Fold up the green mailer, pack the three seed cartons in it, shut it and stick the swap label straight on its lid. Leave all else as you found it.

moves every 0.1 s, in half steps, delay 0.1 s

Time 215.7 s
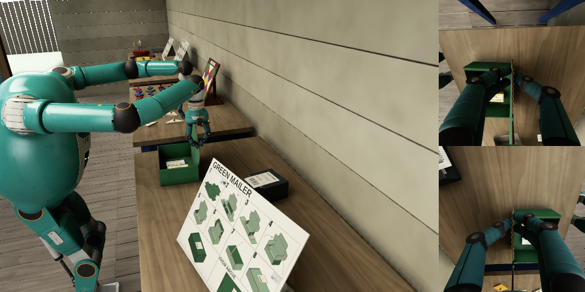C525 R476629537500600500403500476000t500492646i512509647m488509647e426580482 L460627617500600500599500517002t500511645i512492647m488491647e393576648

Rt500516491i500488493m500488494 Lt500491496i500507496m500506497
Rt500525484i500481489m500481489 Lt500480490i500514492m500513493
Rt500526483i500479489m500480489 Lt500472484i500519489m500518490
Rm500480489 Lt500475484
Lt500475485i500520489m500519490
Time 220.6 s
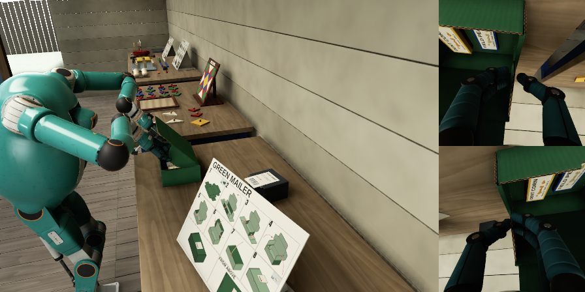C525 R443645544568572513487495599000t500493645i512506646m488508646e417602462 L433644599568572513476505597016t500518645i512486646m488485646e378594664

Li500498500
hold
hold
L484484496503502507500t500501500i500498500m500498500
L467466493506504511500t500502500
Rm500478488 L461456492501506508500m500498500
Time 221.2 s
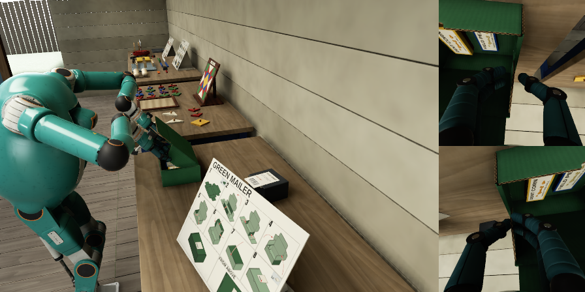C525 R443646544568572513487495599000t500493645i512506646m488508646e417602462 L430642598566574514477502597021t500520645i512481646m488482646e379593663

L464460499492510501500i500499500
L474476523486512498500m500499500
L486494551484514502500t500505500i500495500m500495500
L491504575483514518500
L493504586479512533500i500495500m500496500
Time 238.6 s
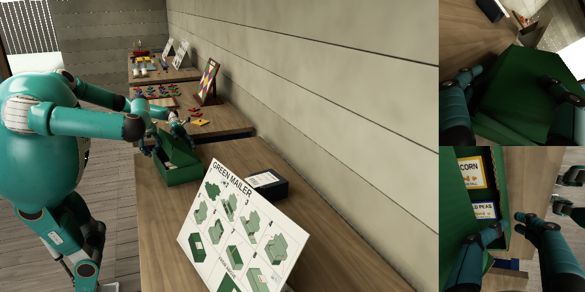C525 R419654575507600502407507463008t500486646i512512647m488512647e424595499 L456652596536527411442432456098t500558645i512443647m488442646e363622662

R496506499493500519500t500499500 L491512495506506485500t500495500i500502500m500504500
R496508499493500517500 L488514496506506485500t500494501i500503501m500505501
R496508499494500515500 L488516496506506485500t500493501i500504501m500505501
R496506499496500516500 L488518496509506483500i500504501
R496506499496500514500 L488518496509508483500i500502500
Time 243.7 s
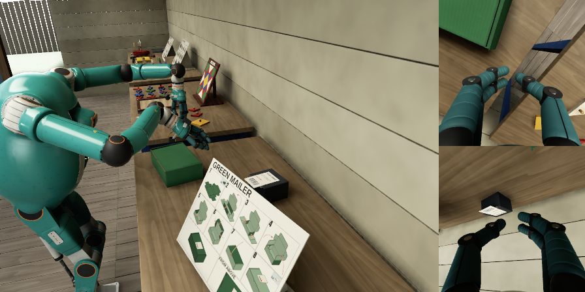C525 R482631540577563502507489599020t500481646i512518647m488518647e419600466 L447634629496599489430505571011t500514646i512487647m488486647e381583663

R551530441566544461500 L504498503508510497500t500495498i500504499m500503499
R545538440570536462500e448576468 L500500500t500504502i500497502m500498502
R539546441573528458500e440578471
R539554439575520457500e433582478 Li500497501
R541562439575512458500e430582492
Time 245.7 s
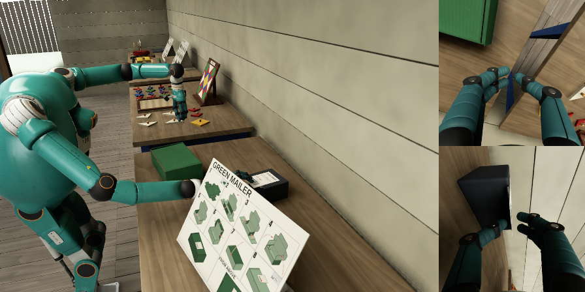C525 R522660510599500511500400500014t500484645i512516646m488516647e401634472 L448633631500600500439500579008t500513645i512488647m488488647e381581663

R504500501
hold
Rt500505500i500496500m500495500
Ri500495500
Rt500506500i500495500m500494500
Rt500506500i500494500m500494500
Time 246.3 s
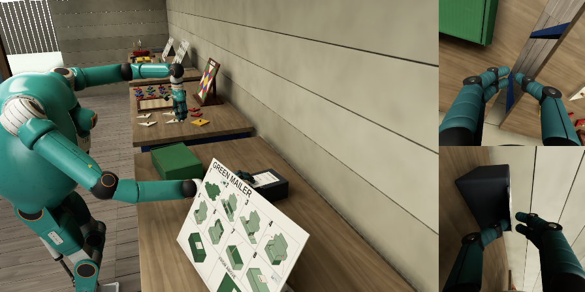C525 R523660510599500511500400500008t500487646i512513647m488512647e402634473 L448633631500600500439500579008t500513645i512488647m488488647e381581663

Rt500505500i500494500m500494500
Rt500505500i500494500m500495500
Rt500506497i500496498m500495498
Rt500516491i500488493m500488493
Rt500525484i500481489m500480489
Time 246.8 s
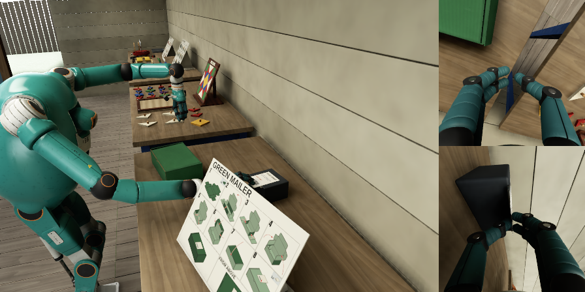C525 R523660510599500511500400500000t500492646i512507647m488507648e402634473 L448633631500600500439500579008t500513645i512488647m488488647e381581663

Rt500526483i500480489m500479488
Rm500479489
Rm500479489
R492496497
R485488494500500502500
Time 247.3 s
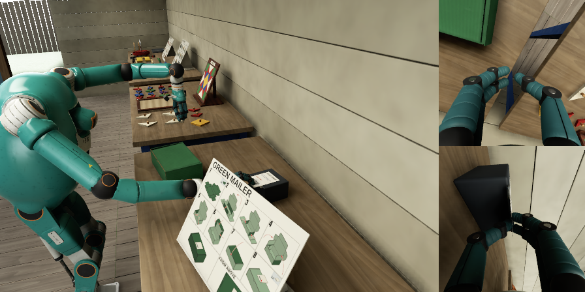C525 R524660510599500511500400500000t500494644i512506646m488506646e403633473 L448633631500600500439500579008t500513645i512488647m488488647e381581663

R470488487499500504500t500524485i500481490
R458484484499500506500
R448468480497500510500e469492423
R442444483494498513500t500514492i500483491m500486492e479468408
R439430487492498513500t500514492i500482491m500485492e487452409
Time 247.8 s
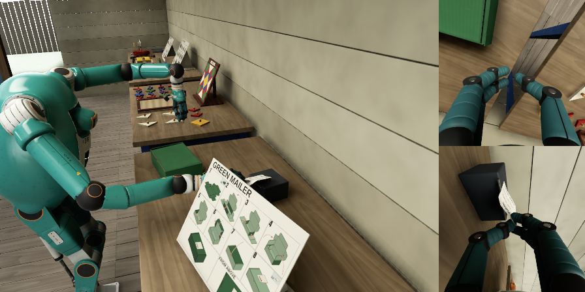C525 R513653506599506510506400502000t500499642i512506646m488503645e396635461 L448633631500600500439500579008t500513645i512488647m488488647e381581663

R439426489494500513500t500516490i500480489m500483491
R443418488494500513500t500518489i500479488m500482490
R447416488494500511500
R455422489497500508500e499438451
R465432491497500506500
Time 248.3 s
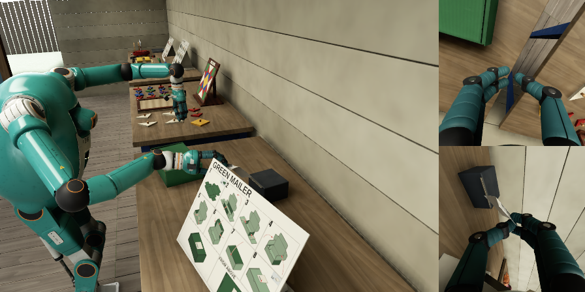C525 R499635503598518510517402508000t500499642i512505646m488503645e393620440 L448633631500600500439500579008t500513645i512488647m488488647e381581663

R481456495
R494482497500500500500
hold
hold
hold
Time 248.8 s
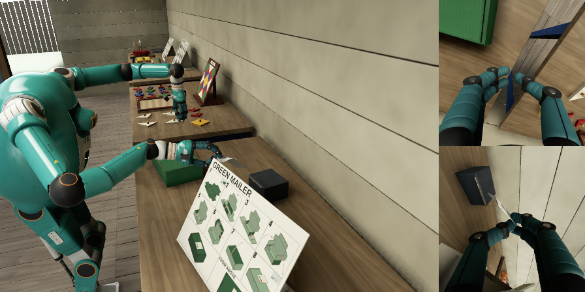C525 R494625501597520510519402509000t500499642i512505646m488503645e393613435 L448633631500600500439500579008t500513645i512488647m488488647e381581662

hold
R489502531504496503500
R479502562507492505500t500517490i500478488
R474502583509492507500
R470504591511490508500e524520540
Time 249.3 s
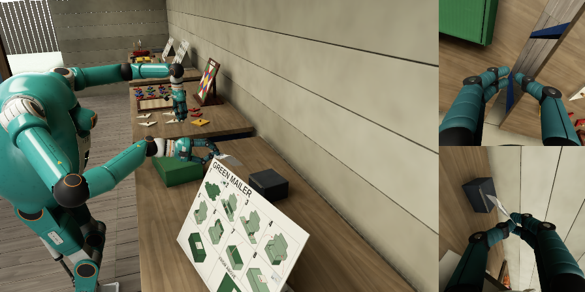C525 R491626510596522514521403506000t500499642i512505646m488503645e395615437 L448633631500600500439500579008t500513645i512488647m488488647e381581662

R468504594513488508500e524520542
R468502592513488508500e524522546
R468504594511488508500e523524552
R468502594511490508500e520524556
R468504594511490508500i500478487m500482490e520522558
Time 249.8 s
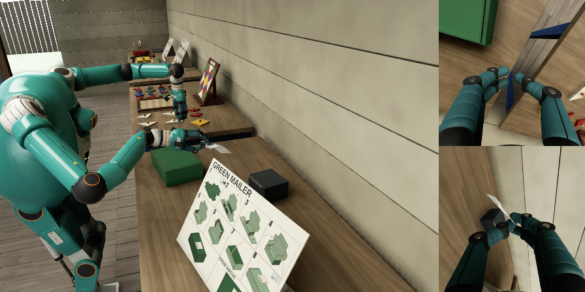C525 R482627536593527527528404498000t500499642i512505646m488503645e401621449 L448633631500600500439500579008t500513645i512488647m488488647e381581663

R468504594513488508500
R468506590513488510500
R468502592511488508500
R468502592511488508500e513514565
R468504594511488508500e513512565
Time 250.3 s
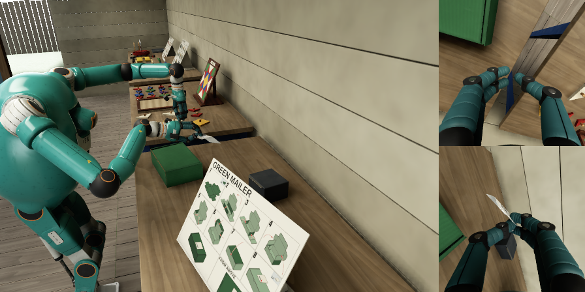C525 R473628562587530539536407490000t500499643i512504646m488503645e405627466 L448633631500600500439500579008t500513645i512488647m488488647e381581662

R470504593513490508500e508512566
R470504593513490508500e504512567
R468502592511488508500t500517491i500478486e500508567
R469504586511488508500e499506563
R475504573509490507500
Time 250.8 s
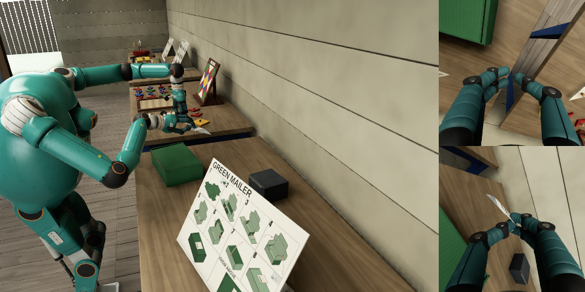C525 R464628588580531551544412485000t500499643i512504646m488503645e407630484 L448633631500600500439500579008t500513645i512488647m488488647e381581663

R481504558507494505500
R489498533
R497500510502498500500
R500500498
hold
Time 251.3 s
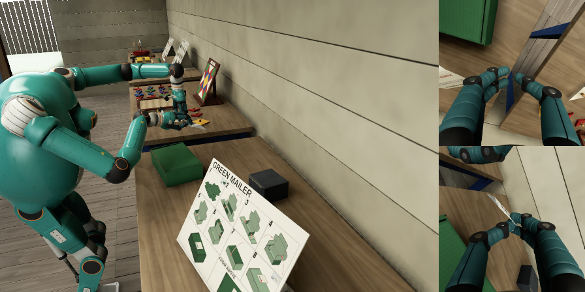C525 R461629598577531556548414482000t500499643i512505646m488503645e406632494 L448633631500600500439500579008t500513645i512488647m488488647e381581662

Rt500516490i500477485m500481489
hold
B499501497
B495506490
B491512479
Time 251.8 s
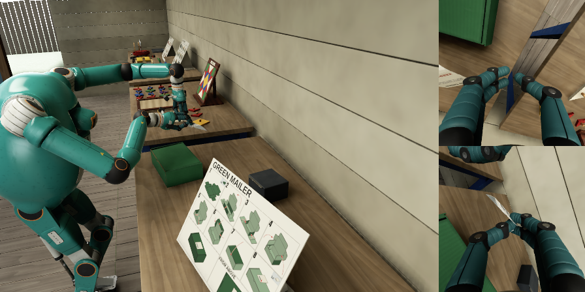C525 R461629597577531556548414482000t500499643i512504646m488503645e406632493 L449633630500600500439500579008t500513645i512488647m488488647e382581662

B486519467
B482525458
B479530450
B477533444
B476535440
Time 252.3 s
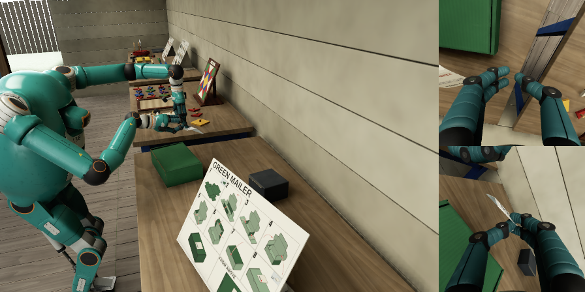C525 R456629587584531544545414475000t500499643i512504646m488503645e389632493 L449633622500600500452500588008t500513645i512488647m488488647e387581664

B475536438
Rt500516491 B475536439
B476534442
B478531447
B481527454
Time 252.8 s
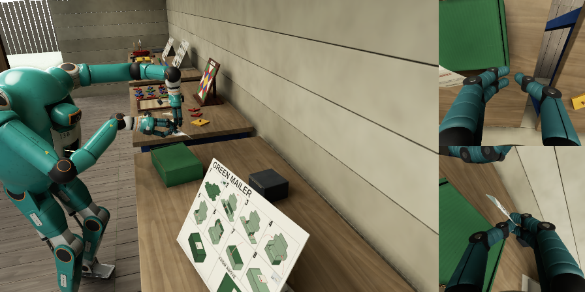C525 R446629574592531524538414466000t500499643i512504646m488503645e359632497 L446633609500600500473500596008t500513645i512488647m488488647e396581664

B485522462
Rt500515492i500476484 B489515473
B493509484
hold
hold
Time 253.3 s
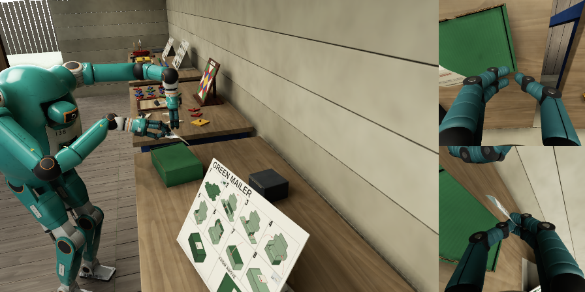C525 R440629568594531513534414462000t500499643i512504646m488503645e343632502 L444633603500600500483500599008t500513645i512488647m488488647e401581663

hold
hold
hold
R498528501503502501500
R496556499505502502500 L502502495
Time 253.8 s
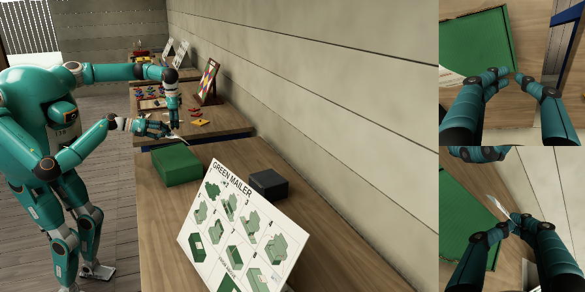C525 R440629568594531513534414462000t500499643i512504646m488503645e343632502 L445633603500600500483500599008t500513645i512488647m488488647e401581663

R496562499 L510510475
R496550499 L519516453
R494542496499500503500e487510498 L528526435
R492534494e491506493 L533534425499500498500
R492526494497500503500 L529532428
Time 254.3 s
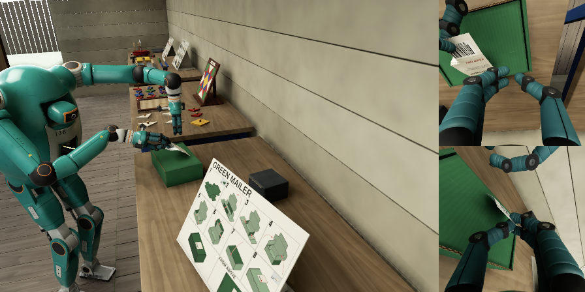C525 R439643568594533513535415460000t500499643i512504646m488503645e337638503 L449637592499600500483500599008t500513645i512488647m488488647e403583652

R490526497498500505500 L525530438
R496516499 L520520455
R498512501 L511518473
L505510485
R500502500
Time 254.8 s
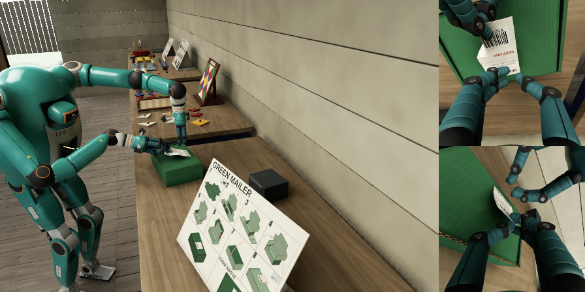C525 R437648567593535513537416461000t500499643i512504646m488503645e336639503 L454644579499600500483500599008t500513645i512488647m488488647e403586633

hold
hold
L501522496
L503544490
Rt500514492i500475483 L503546490
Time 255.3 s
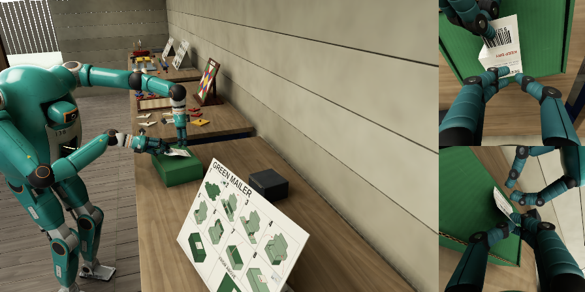C525 R437648567593535513537416461000t500499643i512504646m488503645e335639503 L455647578500600500483500599008t500513645i512488647m488488647e402587632

L502532495
L501524497
L499520498
L500512500
hold
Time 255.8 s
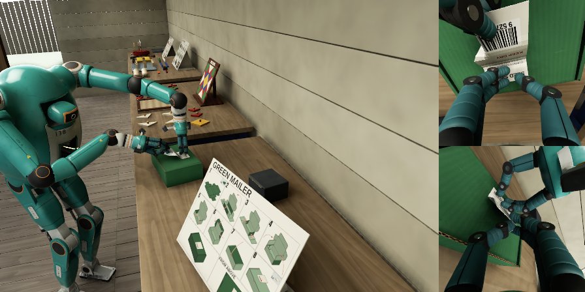C525 R437648567593535513537416461000t500498643i512503645m488502645e335639503 L455654577500600500483500599007t500513645i512489646m488489646e401591629

hold
hold
Rt500508496i500487492m500491495
Rt500499500i500499500m500499500 Lm500498500
Rt500498500i500501500m500501500
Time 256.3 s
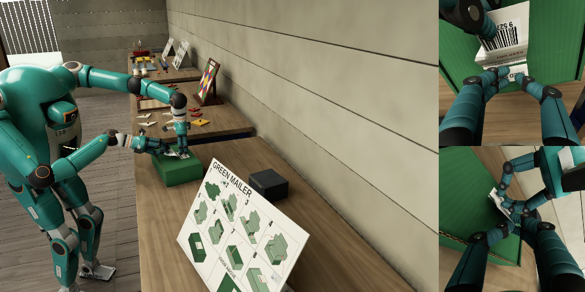C525 R437648567593535513537416461000t500498643i512504645m488503645e335639503 L455654577500600500483500599007t500513645i512489646m488489646e401591629

Rt500497500i500503500m500503500 Lm500498501
Rt500496500i500504499m500504499
Rt500490501i500509500m500510500
Rt500484502i500511501m500514501 Lt500500501
Rt500483502m500513501
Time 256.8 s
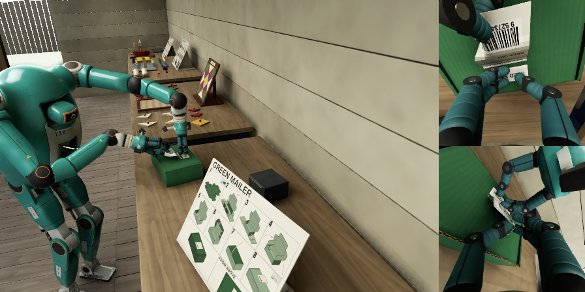C525 R437648567593535513537416461002t500491643i512511645m488510645e335639503 L455654577500600500483500599008t500513645i512488646m488488646e401591629

Rt500486502m500506501
Rt500491501
Rt500495501i500501500 Lm500498501
hold
Rt500500501
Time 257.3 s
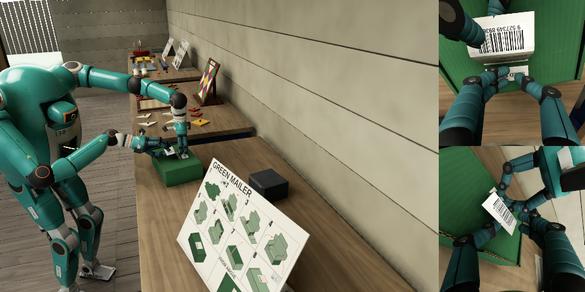C525 R437648567593535513537416461026t500474645i512518646m488519646e335639503 L455654577500600500483500599007t500513646i512488646m488488646e401591629

Rt500502501
Rt500503500 Lt500501500
Rt500504500
Rt500504500 Lm500498502
Rt500504500 Lt500501501
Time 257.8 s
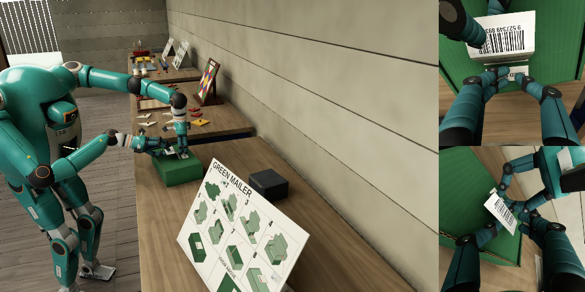C525 R437648567593535513537416461023t500478646i512518646m488518646e335639503 L455654577500600500483500599008t500513645i512488646m488488646e401591629

R503500497 L501510502500496500500
R504500494t500501499 L501510502500490500500
R506502492 L501510504501488502500
R506502492 L501510504501488502500m500496501
R506500492 L501510504501488502500
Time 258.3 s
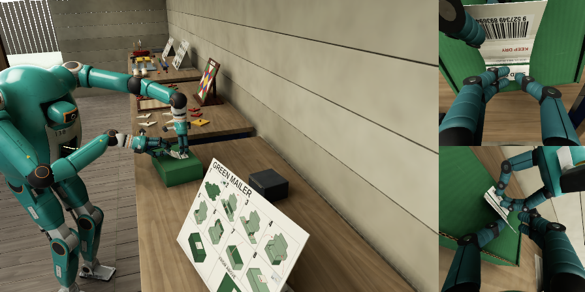C525 R438648566593535513537416461020t500481645i512518646m488518646e335639502 L455654577500600500477501597008t500513646i512488646m488489647e401591629

R506500494 L499510504501490502500
Lt500501500
hold
hold
R500500500498498501500
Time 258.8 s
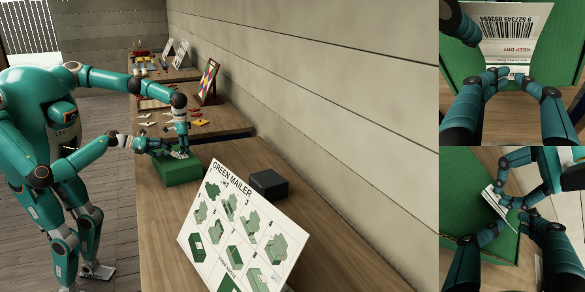C525 R439648565593535513537416461020t500481645i512518646m488518646e336639502 L456654577500600500472500596008t500513645i512488646m488488646e401591629

R497502503489490500500t500502500i500498500m500498500
R494504508478482497500t500505498i500496499m500496499
R495504510473478497500t500501500i500499500m500499500
R495504510471476497500t500503499i500497499m500497499
R493504511472476499500t500499500i500500501m500500501
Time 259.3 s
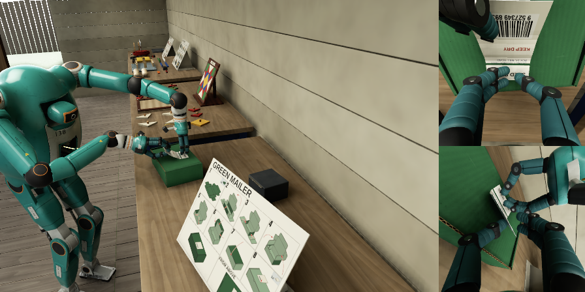C525 R437649567591536519539410481015t500483645i512515646m488516646e337635497 L456654577500600500472501596008t500513645i512488646m488488646e401591629

R493504511472476499500t500503499i500498499m500498499e522458473
R495504510472476499500t500499501i500501500m500501500 Lm500498502
R494502508474478499500t500503500i500498499m500498499
R498502505485486499500t500505499i500496499m500496499
Rt500498501i500502501m500502501 Lt500501501
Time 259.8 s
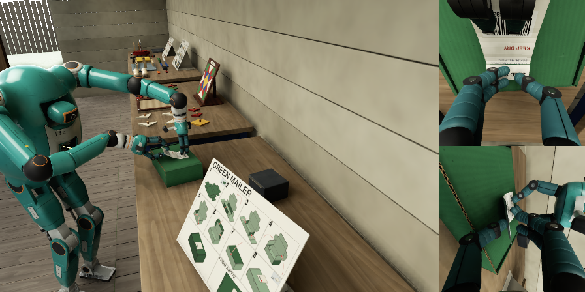C525 R435650570587540529538408512012t500485644i512514646m488515646e342625491 L456654577500600499472501596008t500513645i512488646m488488647e401591629

Rt500497501i500502501m500502501 Lm500497502
Rm500502501
hold
hold
Rt500504500i500496500m500496500
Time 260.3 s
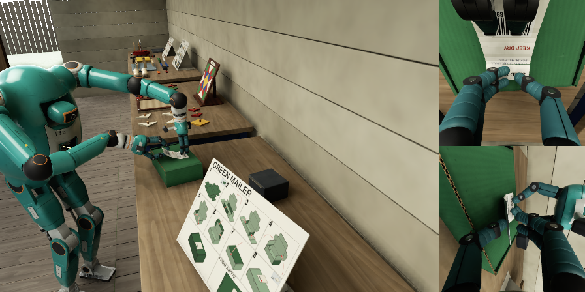C525 R435650570587541529539409513014t500484645i512515646m488516646e343624490 L456654577500600499472501596008t500513646i512488646m488488647e401591629

hold
Rt500504500i500496500m500495500
Rt500504500i500496500m500495500
Rt500504500i500496500m500495500 Lm500497501
Rt500504500i500495500m500495500 Lt500502500
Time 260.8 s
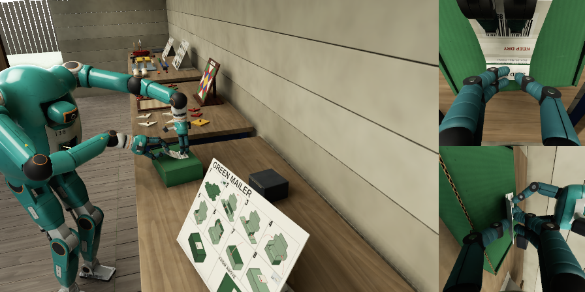C525 R435650570587541529539409513003t500489645i512510646m488510647e343624490 L456654577500600499472501596008t500513646i512488646m488488647e401591629

Rt500504500i500495500m500495500
Rt500501500i500499500m500499500
Rt500503498i500498498m500497498
Rt500507496i500496497m500495497 Lt500501500
Rt500508496i500495497m500494497
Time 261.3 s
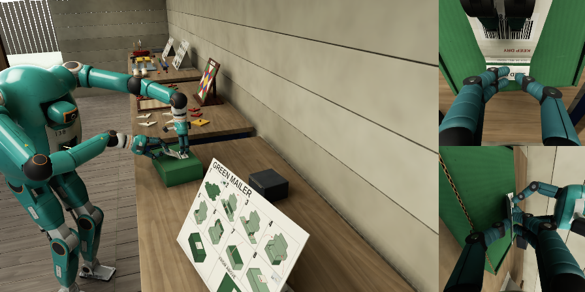C525 R435650570587541529539409513000t500491645i512507646m488507646e343624490 L456654577500600499472501596008t500514645i512488646m488488646e401591629

Ri500495498m500495498
hold
hold
L499500504t500500501
Rm500495498 L499492504
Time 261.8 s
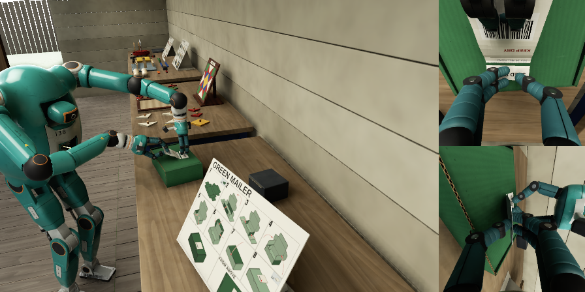C525 R436650570587541529539409513000t500492645i512506646m488506646e343624490 L456654577500600499472501596009t500514645i512488646m488488646e401591629

L501492502t500499500
Lm500501500
Lm500502499
hold
R498502501
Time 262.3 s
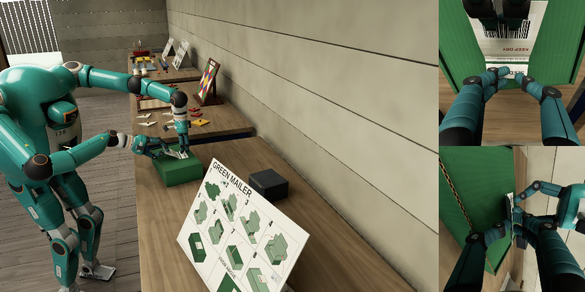C525 R436650570587541529538409513000t500492645i512506646m488506646e343624490 L456653578500600500472500596009t500513646i512488646m488487647e401590629

R499502498500498500500
R501500497500496500500
R502500495500494500500
R502502493500492500500
R502502493500492500500
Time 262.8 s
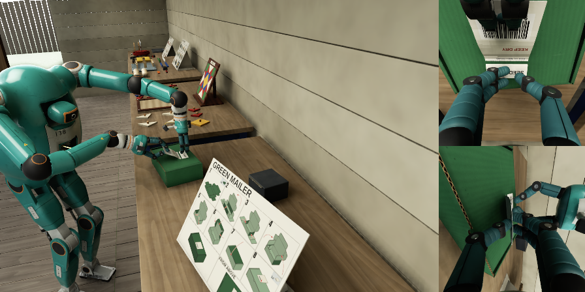C525 R436650569586540532538409514000t500493644i512506646m488506646e343623489 L456653578500600500472500596008t500513646i512488646m488487647e401590629

R504500494500494500500
R504500494500494500500
R504502492500492500500
hold
R501500497
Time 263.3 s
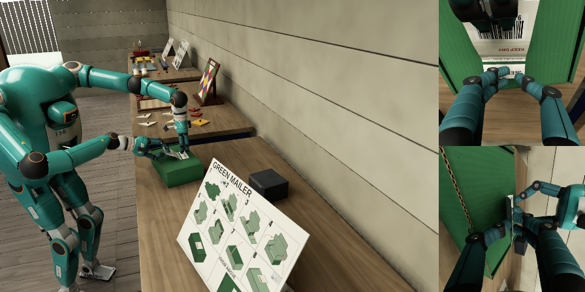C525 R436650568584540537537408517000t500493644i512507646m488506646e343620486 L456653578500600500472500596008t500513646i512488646m488487647e401590629

hold
hold
hold
R505496502497500510500 L490494520499502503500
R508490504494500519500 L483490542496504506500
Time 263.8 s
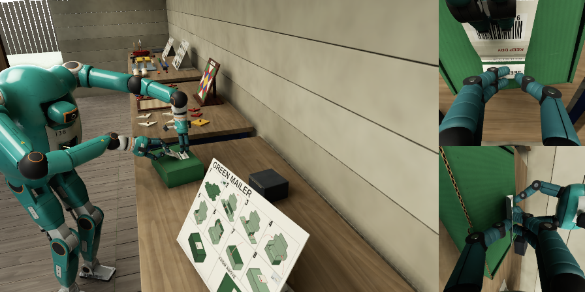C525 R437650568583540538537409517000t500493644i512507646m488506646e343620486 L456653578500600500472500596008t500513646i512488646m488487647e401590629

R510488505491500522500 L482496555494510508500e506498570
R510490505491500522500 L482508555497514510500
R510490505491498522500 L488518536498510507500
R510490503493498522500 L493526515
R507492502497500514500 L497518503
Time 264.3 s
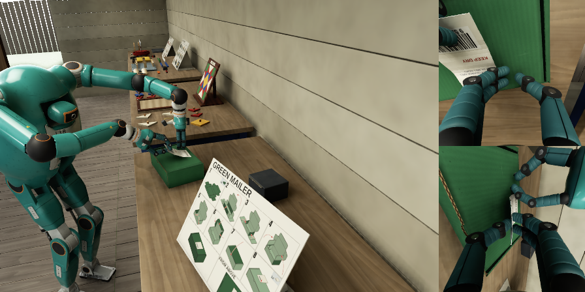C525 R439647569573560534555420524000t500493644i512507646m488506646e352605488 L451654590494600497480502598008t500513646i512488646m488488647e402591644

hold
hold
hold
hold
Lm500501501
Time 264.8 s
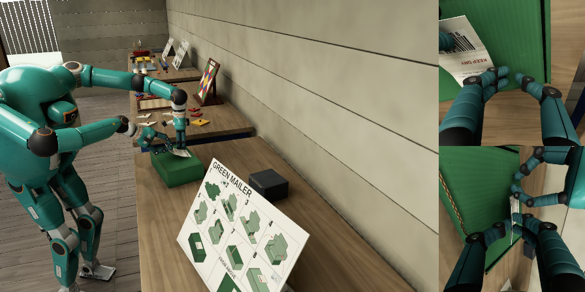C525 R439647569570563534558422525000t500493644i512506646m488506646e354601489 L451654590495600496480502598008t500513645i512488646m488488646e402592645

hold
R502498499 L499512503501500502500
hold
R503498501
hold
